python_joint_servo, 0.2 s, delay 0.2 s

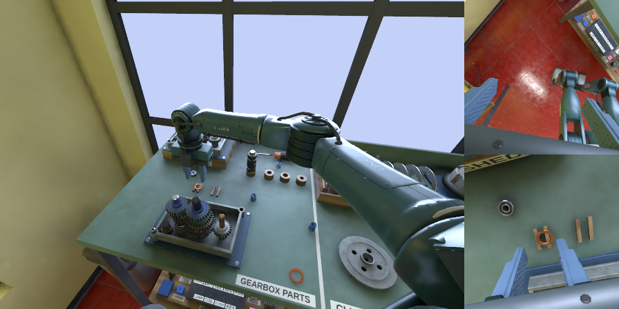R joints 81 13 -87 59 -98 86 -100, 578 -76 56, 1 1 -100, -56 -83 -1, 39. L joints 138 82 -111 120 110 -110 40, 320 368 270, -1 0 -100, 0 -100 0, 110. Torso joints 375. Base. Head -20 38. Camera 111 -30 496, 74 -27 -61, -34 -94 0
right.servo_j([1.417, 0.226, -1.515, 1.027, -1.712, 1.500, -1.742])
right.gripper.move(0.039)
left.servo_j([2.415, 1.439, -1.940, 2.099, 1.915, -1.922, 0.702])
left.gripper.move(0.110)
torso.move(0.375)
base.move(0.000, 0.000, 0.000)
head.move(-0.350, 0.659)

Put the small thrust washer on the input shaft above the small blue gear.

right.servo_j([1.385, 0.229, -1.532, 1.018, -1.729, 1.469, -1.749])
